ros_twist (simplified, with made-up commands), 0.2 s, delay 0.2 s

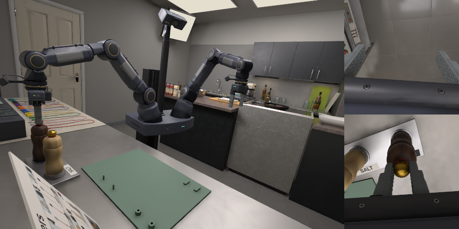R 160 -742 1049, -1 0 -100, -100 5 0, 24. L 483 167 1140, 0 0 -100, 0 100 0, 110. Base. Camera 968 -784 1291, -71 66 -25, 65 75 11

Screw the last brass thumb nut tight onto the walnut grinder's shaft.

right_twist: {linear: {x: 0.001, y: 0.005, z: -0.001}, angular: {x: -0.01, y: -0.01, z: -2.02}}
right_gripper: {position: 0.015}
left_twist: {linear: {x: 0.000, y: 0.000, z: 0.000}, angular: {x: 0.00, y: 0.00, z: 0.00}}
left_gripper: {position: 0.110}
cmd_vel: {linear: {x: 0.000, y: 0.000}, angular: {z: 0.00}}
